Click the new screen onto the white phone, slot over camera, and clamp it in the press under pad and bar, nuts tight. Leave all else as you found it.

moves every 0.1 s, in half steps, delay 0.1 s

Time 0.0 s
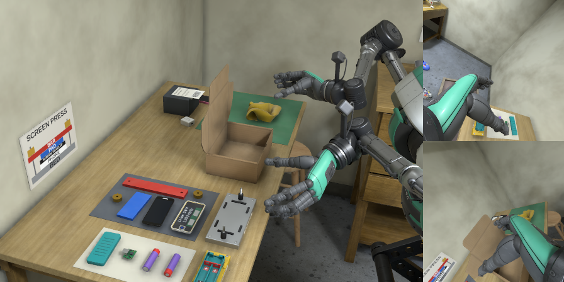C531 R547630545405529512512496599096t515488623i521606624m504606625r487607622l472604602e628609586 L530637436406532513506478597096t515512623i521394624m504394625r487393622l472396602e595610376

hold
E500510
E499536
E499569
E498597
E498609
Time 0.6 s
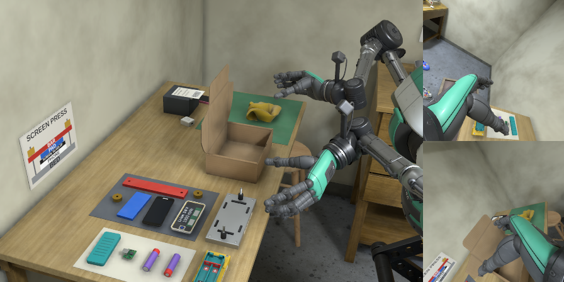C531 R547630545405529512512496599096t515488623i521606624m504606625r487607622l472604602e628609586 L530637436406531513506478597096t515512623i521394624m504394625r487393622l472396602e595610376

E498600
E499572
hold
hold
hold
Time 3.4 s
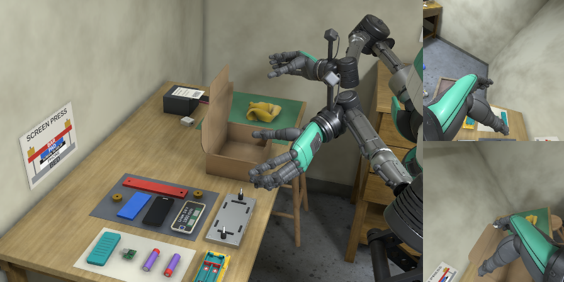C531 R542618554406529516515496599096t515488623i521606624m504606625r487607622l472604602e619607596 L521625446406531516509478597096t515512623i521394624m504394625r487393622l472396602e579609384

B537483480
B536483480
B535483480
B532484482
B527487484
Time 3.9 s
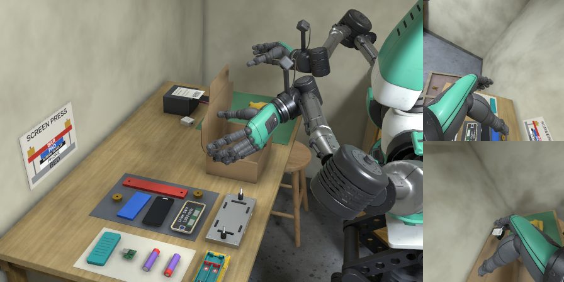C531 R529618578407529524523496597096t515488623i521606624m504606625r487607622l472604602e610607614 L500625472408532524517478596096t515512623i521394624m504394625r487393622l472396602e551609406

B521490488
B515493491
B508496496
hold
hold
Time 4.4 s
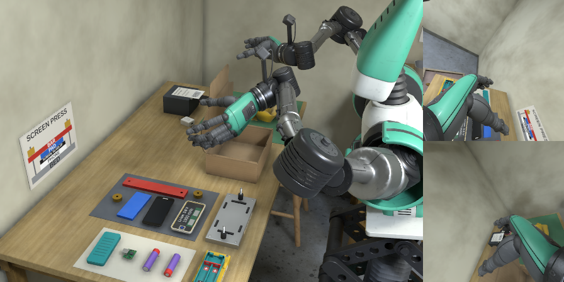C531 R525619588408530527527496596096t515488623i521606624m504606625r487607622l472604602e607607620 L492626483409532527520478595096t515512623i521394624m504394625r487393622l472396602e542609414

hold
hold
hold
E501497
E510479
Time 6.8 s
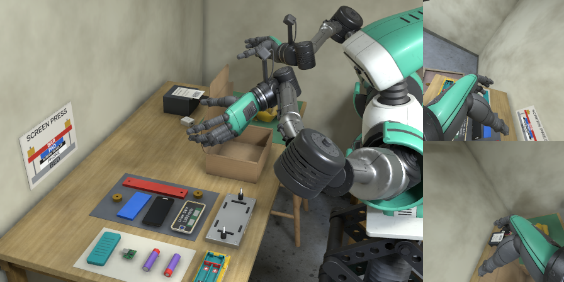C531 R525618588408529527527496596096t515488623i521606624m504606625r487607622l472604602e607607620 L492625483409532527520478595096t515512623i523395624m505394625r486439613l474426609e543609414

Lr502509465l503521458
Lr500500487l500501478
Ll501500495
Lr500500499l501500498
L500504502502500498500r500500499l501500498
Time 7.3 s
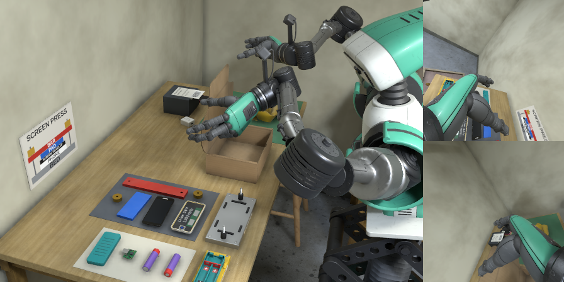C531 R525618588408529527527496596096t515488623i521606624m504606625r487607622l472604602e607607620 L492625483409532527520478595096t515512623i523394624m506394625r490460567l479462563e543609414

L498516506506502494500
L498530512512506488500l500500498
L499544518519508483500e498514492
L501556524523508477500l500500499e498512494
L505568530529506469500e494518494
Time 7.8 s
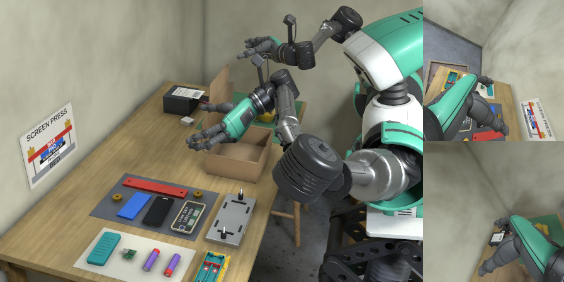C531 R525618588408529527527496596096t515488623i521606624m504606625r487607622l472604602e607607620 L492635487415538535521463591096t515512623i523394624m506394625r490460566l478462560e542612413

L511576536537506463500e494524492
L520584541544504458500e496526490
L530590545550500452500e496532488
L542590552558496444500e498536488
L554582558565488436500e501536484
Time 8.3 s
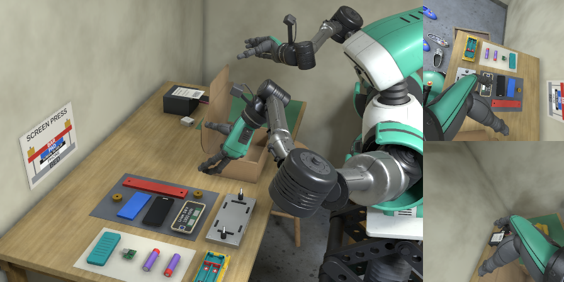C531 R525618588408529527527496596096t515488623i521606624m504606625r487607622l472604602e607607620 L500658500433550555498424565096t515512623i523394624m506394625r490460566l478462560e540620410

L564570561567480431500e501540484
L568556565569472425500e503542482
L567538567571462417500e505544482
L562518564572452409500e509542480
L548498560572444403500e513546478
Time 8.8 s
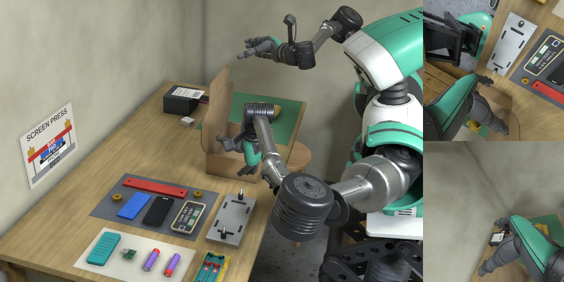C531 R525619588408529527527496596096t515488623i521606624m504606625r487607622l472604602e607607620 L517672518449551570429429500096t515512623i523394624m506394625r490460566l478462560e541630406

L526480553570438399500e517542475
L500470544566434401500
L475474533561440416500
L453490520554446446500e517526483
L436506505545448470500e515514487
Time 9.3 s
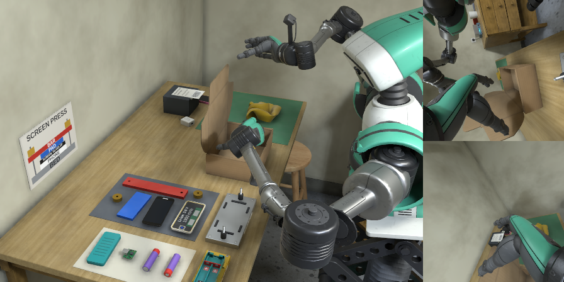C531 R525618588408529527527496596096t515488623i521606624m504606625r487607622l472604602e607607620 L515667528449549571425514436096t515512623i523394624m506394625r490460566l478462560e545639401

L418502497541442478500e508514492
L400478490539432470500
L389458484540428460500e494516506
L387458474540430454500e490520512
L393478460534432449500e489522514
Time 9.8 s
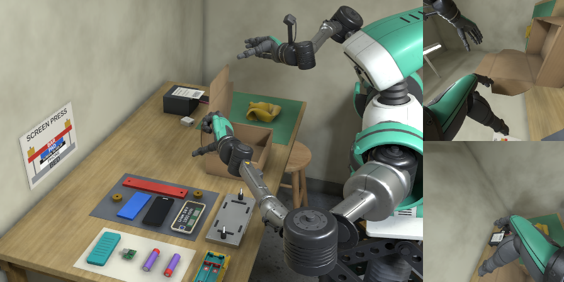C531 R525618588408529527527496596096t515488623i521606624m504606625r487607622l472604602e607607620 L488661524427548549484557419096t515512623i523394624m506394625r490460566l478462560e545643401

L408498448526434447500e492518512
L426520443518436447500e492516512
L446538442512442446500e492516512
L466548445508448444500e492516512
L484554447504454446500e494514508
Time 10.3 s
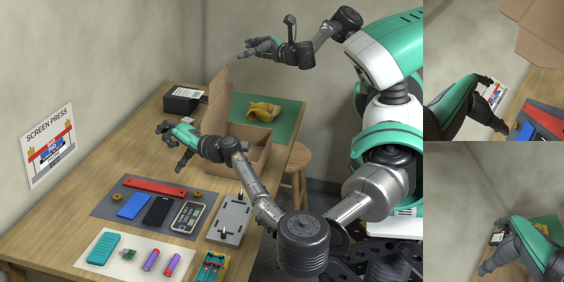C531 R525618588408529527527496596096t515488623i521606624m504606625r487607622l472604602e607607619 L471669508440578520556558440096t515512623i523394624m506394625r490460566l478462560e542647404

L500554452500460448500e494514510
L514552459498466450500e494512510
L523548465496472452500e494512510
L527542469494478458500e496510508
L531534475494484462500e496510508
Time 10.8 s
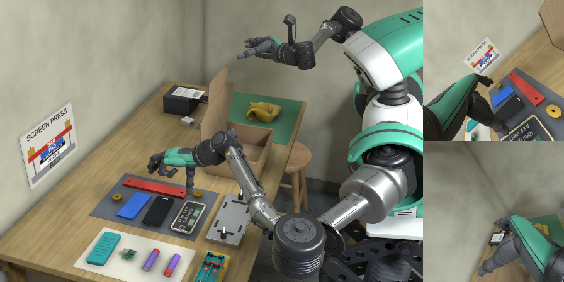C531 R525618588408529527527496596096t515488623i521606624m504606625r487607622l472604602e607607620 L476684496477597505590523462096t515512623i523394624m506394625r490460566l478462560e541651406

L531526481495488468500e498508506
L527522485495490474500e498508504
L520512489497492480500
L516510493497496486500
L508504496498498494500
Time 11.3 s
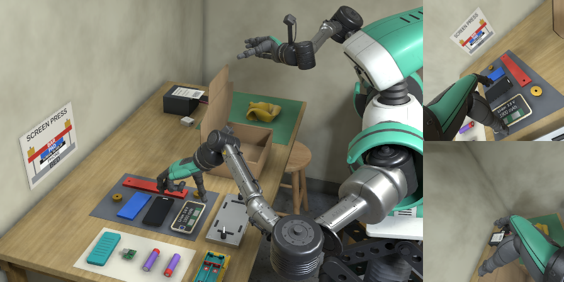C531 R525618588408529527527496596096t515488623i521606624m504606625r487607622l472604602e607607620 L483689492499600500595501470096t515512623i523394624m506394625r490460566l478462560e541652407

hold
hold
L502504498t500499500i500503501m500501500
L502512498500500498500t500494501i500510501m500507500
L504520496t500488501i501515501m500512500
L504524494t500486501i501512500m500512500
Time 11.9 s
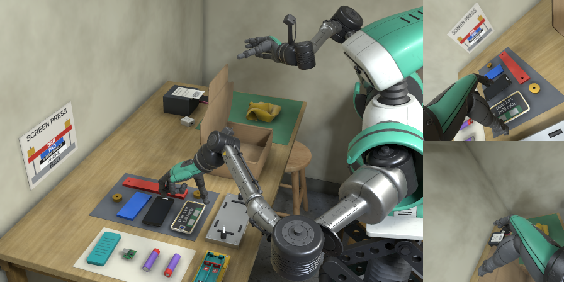C531 R525618588408529527527496596096t515488623i521606624m504606625r487607622l472604602e607607620 L484691492501600500595499470095t515509624i523401626m506398625r490460566l478462560e541653407

L504526494498500500500t500489500i500504500m500511500
L504528494t500496500i500503500m500505500
L506528494t500498500i500502500m500501500
L506528494500498500500t500493500i500505500m500502500r500500499l500499499
L504526496t500498500i500501500r500499500l500499500
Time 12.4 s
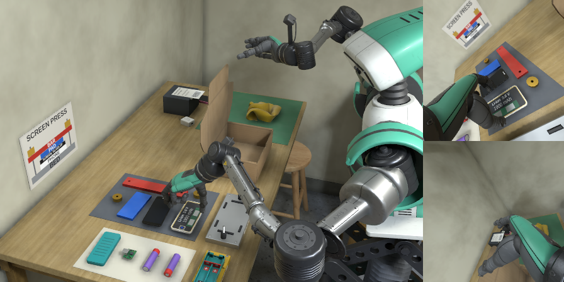C531 R525618588408529527527496596096t515488623i521606624m504606625r487607622l472604602e607607620 L485699490501600499595499470072t515496624i524411625m506409625r490460566l478461560e543655405

L502522498r500499500
L500520500r500500501
L500516500t500497500i500503500m500503500
L500510500t500495500i500504500m500505500
L500506500i500505500
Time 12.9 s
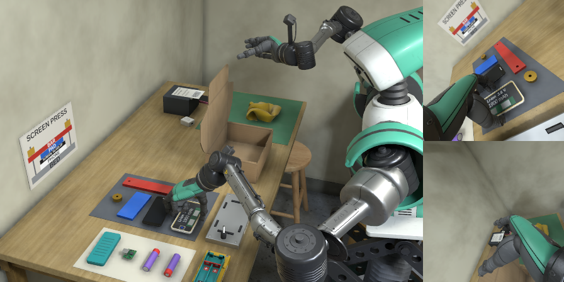C531 R525618588408529527527496596096t515488623i521606624m504606625r487607622l472604602e607607620 L485704490501600499596499471065t515493624i524413626m506413625r490460566l478461560e544656405

Lt500495500i500505500m500505500
Li500501500m500501500r500500499l501500499
Lt501484499i499506500m500506499r500500497l501500498
Lt502474496i499511499m500511498l501500497
L500498500i499512499r500500497
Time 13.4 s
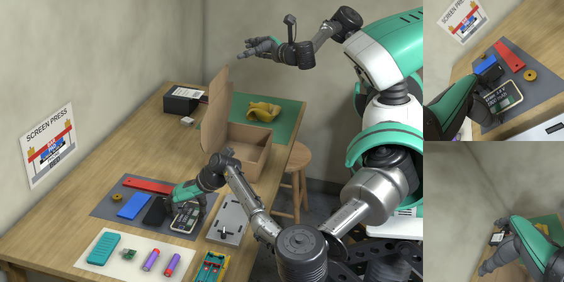C531 R525618588408529527527496596096t515488623i521606624m504606625r487607622l472604602e607607620 L485705490501600499596499471055t515487624i523417626m506417625r490460565l479461559e544656405

L500486500t501478496i499514498m500513497r500500497l501500497
L502472500500502500500t500483497i499511499m500510498r500500497
L506448500500514500500t500487498i500509499m500508498r500500497l500500498
L512432500498532500500t500489499i500506499m500506499r500500497l500500498
L522450499500564500500t500492500i500505500m500504500l500500498
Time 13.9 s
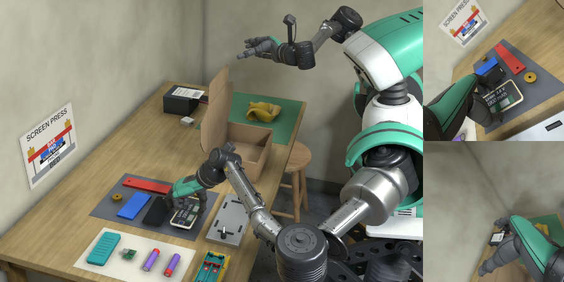C531 R525618588408529527527496596096t515488623i521606624m504606625r487607622l472604602e607607620 L486697490501600499593499464054t515487624i524418625m506418625r490460561l479460555e544653404

L530480497500590498500t500493500i500503500r500499497l500499498
L534496497500602498500t500494500m500503500r500499499
L534498499502604498500t501493500r500498499l500499499
L534500499502604498500t501492499i499504499m500504499e494500506
L534500499502606498500t501490499i499505500m500505499l500499499
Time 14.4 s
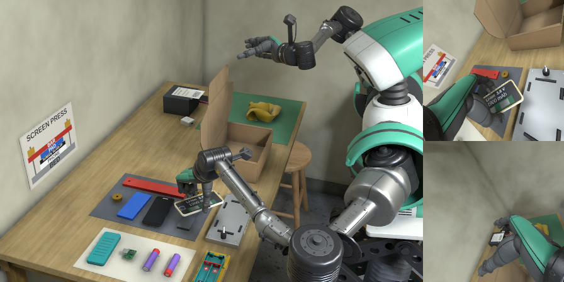C531 R525618588408529527527496596096t515488623i521606624m504606625r487607622l472604602e607607620 L495693490501600498535497406056t515488625i524418625m506418625r490459558l478459553e547651400

L534500499502606498500r499499499
L536502501502606498500r499499498l500499499
L536500501500606498500
L538500501500606498500e458510560
L538502499500606498500t500491499m500504499e460504562
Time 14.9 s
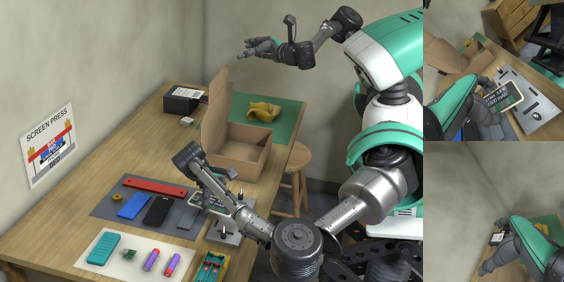C531 R525618588408529527527496596096t515488623i521606624m504606625r487607622l472604602e607607619 L504692490500600499442499419055t515488624i523418626m506418625r490457556l478458551e538655412

L538502499498606498500e461504567
L536500499498606498500e466492563
L536502501498604498500t500492500m500504500e468466553
L532514501498594500500e474454541
L528528499498578500500e481458531
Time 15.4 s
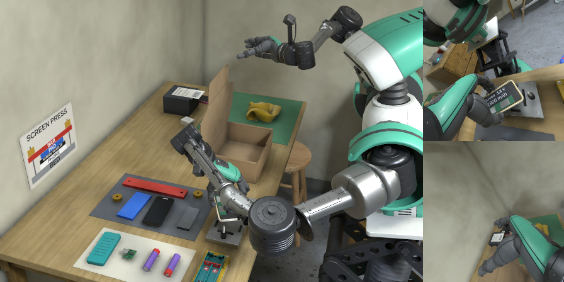C531 R525618588408529527527496596096t515488623i521606624m504606625r487607622l472604602e607607619 L512693490501600499400501492055t515488624i523418626m506418625r490457556l478458551e531652424

L516530499498546500500e489470520
L506528498498516500500e494482512
L500516498e498490504
L500504500500500500500t501491499
L500498500
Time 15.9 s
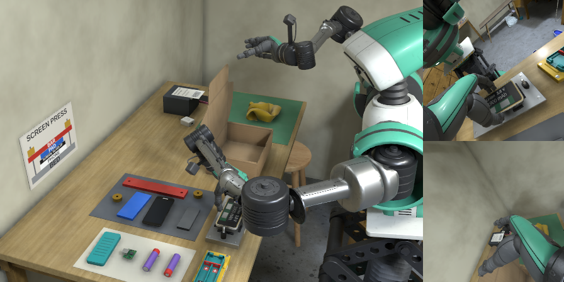C531 R525618588408529527527496596096t515488623i521606624m504606625r487607622l472604602e607607619 L516699489500600498404501529055t515489625i523419626m506418626r490457556l478458551e528645429

hold
hold
hold
L502504504502500500500t501492499i500504499r500500501
L504508506l501501501e498494502
L504510504i500503500e498490502
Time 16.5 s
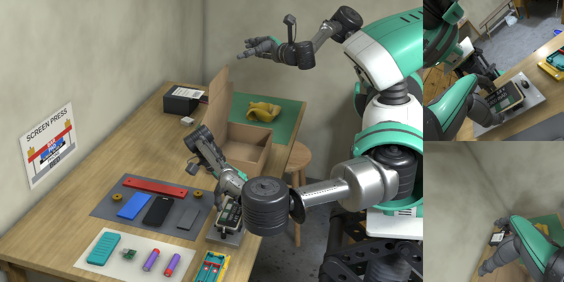C531 R525618588408529527527496596096t515488623i521606624m504606625r487607622l472604602e607607620 L516700490500600499404501529055t515488624i524418625m506418626r490458557l478458551e528645429

L502508502t500494500m500502499e500490500
L500506500t500498500i500501500m500501500l500499500e500494500
Lt500501500i500500499m500499500r500500499
Lt500501500i500499500m500499500l500499499
Lt500502500i500498500m500498500
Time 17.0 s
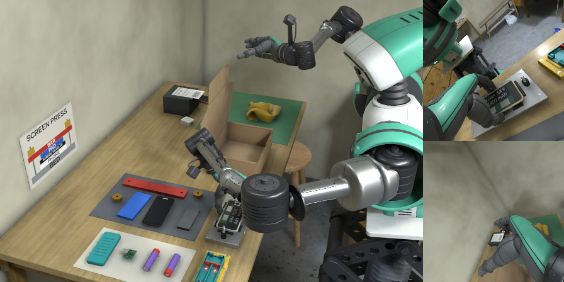C531 R525618588408529527527496596096t515488623i521606624m504606625r487607622l472604602e607607620 L516702490500600499404501529057t515490624i524418625m506417625r490458557l478458552e528643429

Lt500502500i500497500m500497500
Lt500506500i500494500m500494500r500501502l500502502
Lt500506500i500494500m500494500r500503503l500501503
Lr500501506l501502505
Lr500501504l501501503
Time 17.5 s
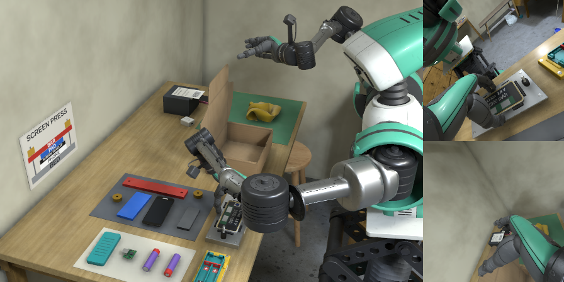C531 R525618588408529527527496596096t515488623i521606624m504606625r487607622l472604602e607607620 L516702490500600499404501529070t515495624i524411625m506411625r490460559l478459553e528643429

L500496500m500499500r500500503
L502482500r500500502l500500502
L494470502500488500500r500500502
L478462503500460500500r500500502
L462466505500430500500t500496500i500503500m500504500r500500503l501501502
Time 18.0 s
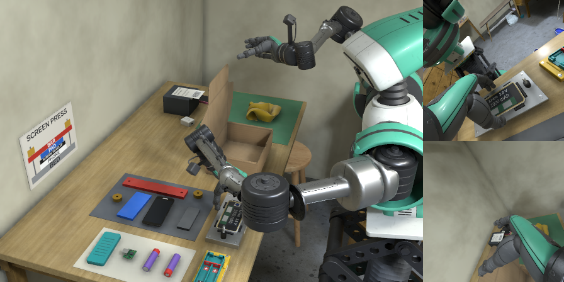C531 R525618588408529527527496596096t515488623i521606624m504606625r487607622l472604602e607607620 L515698491500600499403501523072t515497624i524410625m506410625r490460564l478460557e528642428

L448480506500408500500t500492500i500504500m500503499r500500502e513494468
L440496506500396500500t500498500i500502500m500501500e518496461
L438500506500390500500t500499500i500501500m500501500l500500501e522498453
L438502506500390500500e524500451
L438500508502390502500e528498449
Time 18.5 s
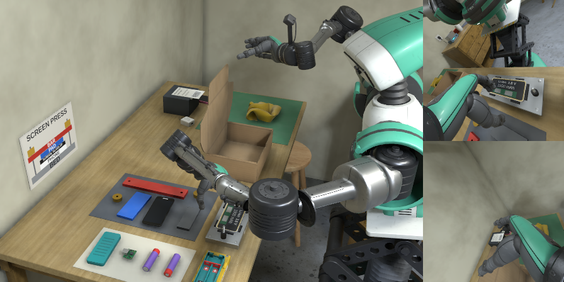C531 R525619588408529527527496596096t515488623i521606624m504606625r487607622l472604602e607607620 L501694492501600498422500438065t515493624i524413625m506412625r490460566l479461559e532641418

L438500508502390502500e530496451
L440500506500390502500e528492457
L440502506500392502500e523488465
L442502508500394502500e517484477
L444500508500398502500e506480492
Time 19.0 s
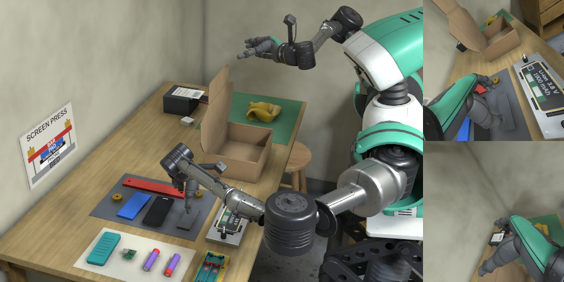C531 R525618588408529527527496596096t515488623i521606624m504606625r487607622l472604602e607607620 L486695494502600499502498400065t515493624i524413625m506413625r490460566l479461560e538639410

L448498508500404502500e498478504
L452502508500408504500e489480516
L450502510500408504500
L448500510500408502500
L458500506498424502500
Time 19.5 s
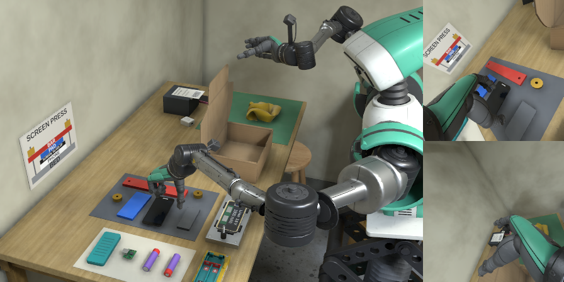C531 R525618588408529527527496596096t515488623i521606624m504606625r487607622l472604602e607607619 L471695496502600500579498439065t515493624i524413625m506413625r490460566l479461560e536635412

L472500505498448504500
L486500503498474502500
hold
hold
L502500500500500502500
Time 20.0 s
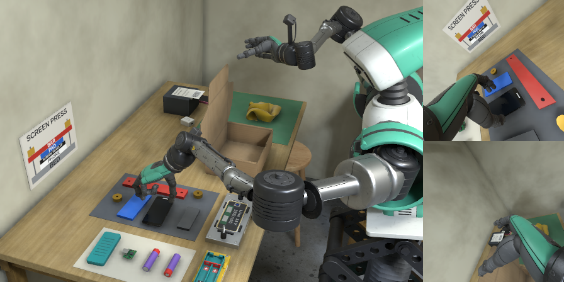C531 R525618588408529527527496596096t515488623i521606624m504606625r487607622l472604602e607607619 L464695497502600500597498476065t515493624i524413625m506413625r490460566l479461560e532634419

hold
L500504498
L500518496498500500500
L500530494e500504500
L500536494e500504500
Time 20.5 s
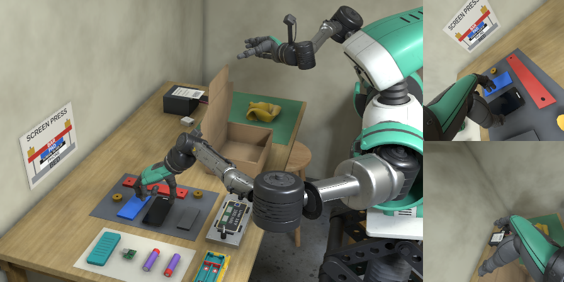C531 R525618588408529527527496596096t515488623i521606624m504606625r487607622l472604602e607607620 L464698496501600499597499477065t515493624i524413625m506413625r490460566l479461560e532635419

L500532494
L500526498
L500518500t500496500i500504500m500504500
L500512500t500495500i500505500m500505500
L500506500t500495500i500505500m500505500
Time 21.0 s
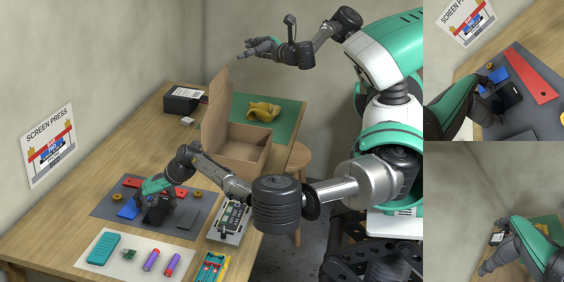C531 R525618588408529527527496596096t515488623i521606624m504606625r487607622l472604602e607607620 L464705495501600499597499476061t515491624i524415625m506415625r490460566l479461560e532637420

Lt500498500i500501500m500501500
Lt500488499i499506500m500505499r500500499l500500499
Lt501478497i499511499m500510498r500500497l501500497
Lt501474496i499513499m500512498
Lt501479497i499511499m500511498r500500497
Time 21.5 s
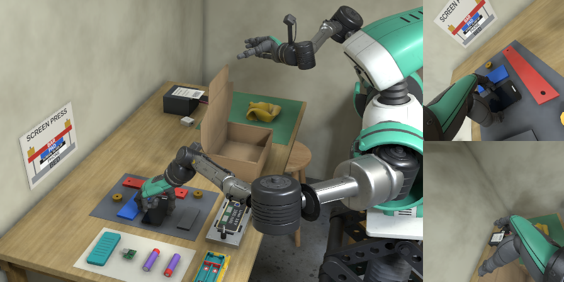C531 R525618588408529527527496596096t515488623i521606624m504606625r487607622l472604602e607607620 L464706495501600499597499477051t515485624i523419625m506419625r490460564l479461558e532637420

Lt501482497m500510498r500500497l501500497
Lt501487498i500508499m500507499
L502498498t501491499i500506499m500505499r500500497
Lt501494500i500504500m499504500r500499497l500500498
Lt501495500i500503500m499503500l500499498
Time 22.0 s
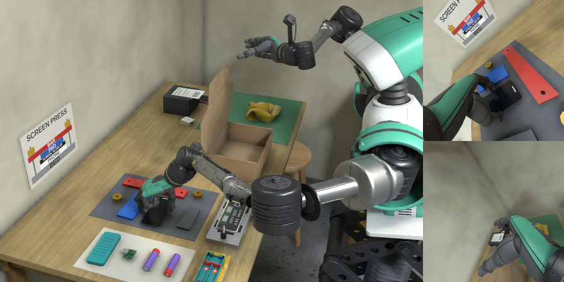C531 R525618588408529527527496596096t515488623i521606624m504606625r487607622l472604602e607607620 L464706495501600499597499477052t515486624i524420625m507419625r490460560l479461554e532637420

Lt500496500i500502500l500499499
Lm500502500r500499500l500499500
L500490500t500494500i500503500r500499501
L502480500t500493499m500503499
L520470499
L546468494i499504500r500499499
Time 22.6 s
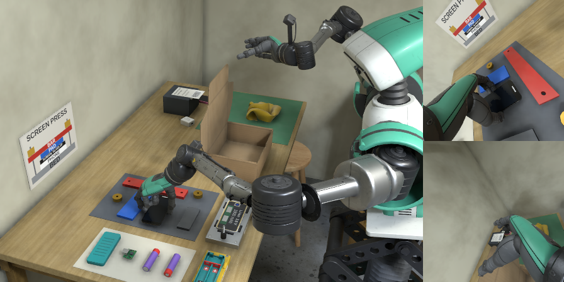C531 R525618588408529527527496596096t515488623i521606624m504606625r487607622l472604602e607607620 L465703495501600499597499477052t515487625i524419625m506419625r490459559l479460553e532636418

L570474491500502500500t500493499
L591488488498504500500t501492500m500504500e528492457
L601498486498504500500r499500499l500499499e532496453
L603500488500504500500e532500457
L603502488500504498500e532504459
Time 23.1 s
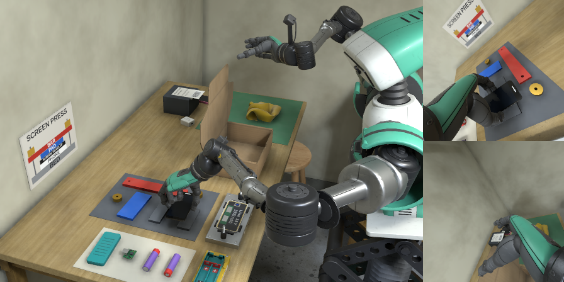C531 R525618588408529527527496596096t515488623i521606624m504606625r487607622l472604602e607607620 L484699493500600499597500475052t516487625i523419626m506419626r490458558l479459553e538634409

L603502488t500493499m500503499e529506465
L597502488498504498500t500494499e527506469
L588500489l500501501e523504477
L568502491500502498500r500500501e519504483
L542500494500502498500t500492499
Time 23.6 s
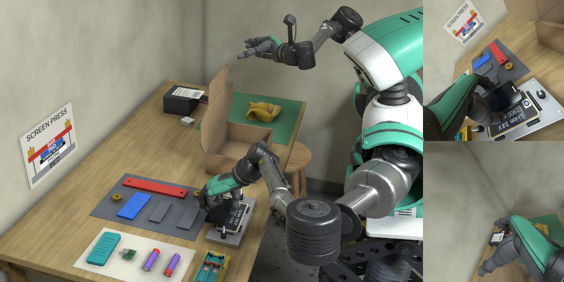C531 R525618588408529527527496596096t515488623i521606624m504606625r487607622l472604602e607607620 L512699490500600499596500472052t516487624i523420626m506420625r490458558l478459553e547636399

L522500497l501500500
Lr500500499
Ll501499499
hold
L500500500
L498504504500500498500
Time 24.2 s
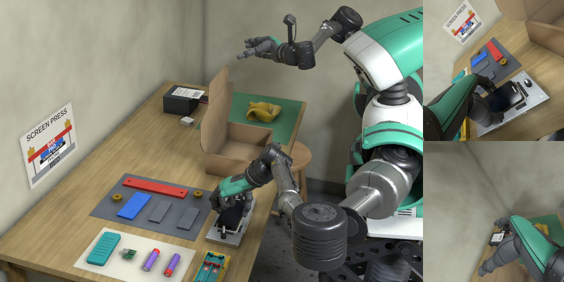C531 R525618588408529527527496596096t515488623i521606624m504606625r487607622l472604602e607607620 L516699489501600499596499471052t515487624i523420626m506419625r490458558l479459553e548636398

L496508508498498496500
L496508506
L498508502t500494500
L500508500t500497500i500501500m500501500
Lt500501500i500499500m500499500
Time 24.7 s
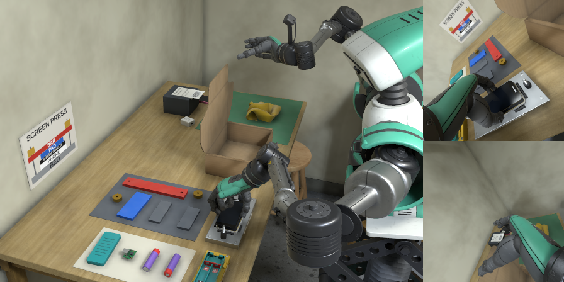C531 R525618588408529527527496596096t515488623i521606624m504606625r487607622l472604602e607607620 L515701490503600498596497472053t515487624i523420626m506419625r490458558l479459552e546636400

hold
Lt500502500i500498500m500498500
Lt500502500i500498500m500498500
Lt500504500i500496500m500496500
Lt500505500r500500502l500502502
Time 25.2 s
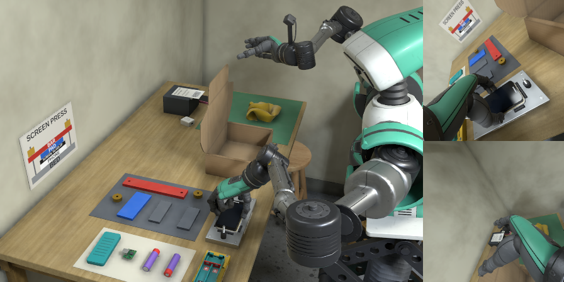C531 R525618588408529527527496596096t515488623i521606624m504606625r487607622l472604602e607607620 L515701490503600498596497472057t515489624i524417626m506417625r490458558l479459552e546636400

Ll501502503
Lt500502500r500502506l500501502
L502500498r500501505l500500502
L506500496r500501505l500500502
L508500496r500500502
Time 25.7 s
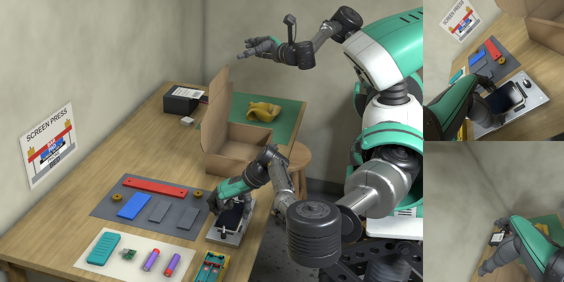C531 R525618588408529527527496596096t515488623i521606624m504606625r487607622l472604602e607607620 L515701490503600498596497472064t515493624i524414626m506414625r490460563l478460555e546637400

L508500498r500500502l500500502
L506500500
L504500500l500500502
L504500500
L506500500l501500501
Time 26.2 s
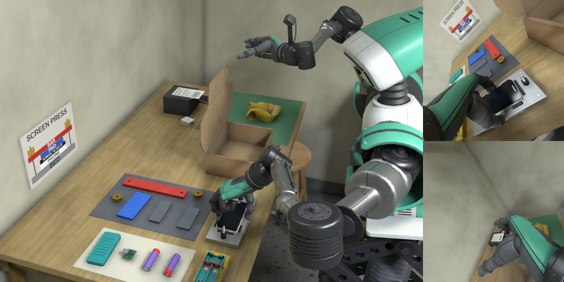C531 R525618588408529527527496596096t515488623i521606624m504606625r487607622l472604602e607607620 L517701490503600498596497472064t515493624i524414626m506414625r490460566l478460558e546637399

L504496500l501500501
L500494500
L496486502
L494478502500502500500
L486474503504512504500
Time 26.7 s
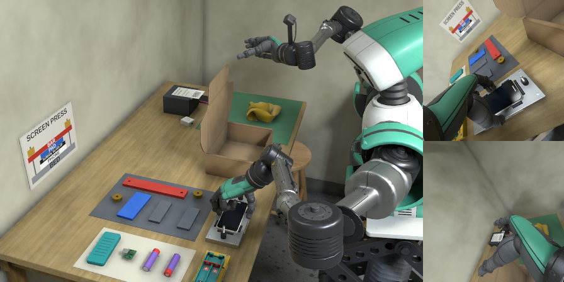C531 R525618588408529527527496596096t515488623i521606624m504606625r487607622l472604602e607607620 L517700490503600498596497472065t515493624i523414626m506414625r490460566l479461559e546636399

L478476505508526512500
L476480503511540518500
L482486499513548521500
L490490494513550521500
L500492488515550521500
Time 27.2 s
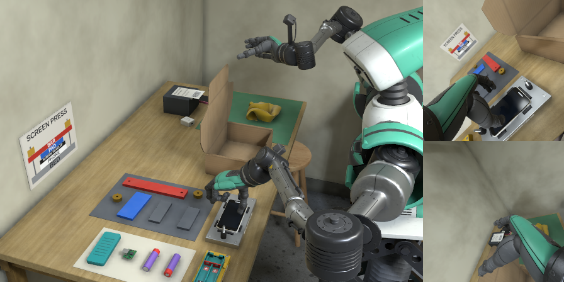C531 R525618588408529527527496596096t515488623i521606624m504606625r487607622l472604602e607607620 L511694491490599507582512443065t515493624i523414626m506414625r490460566l479461559e558639390

L517492487519550519500
L531492487521550515500
L526494489520546513500
L510494494518540511500
L500494496514532509500
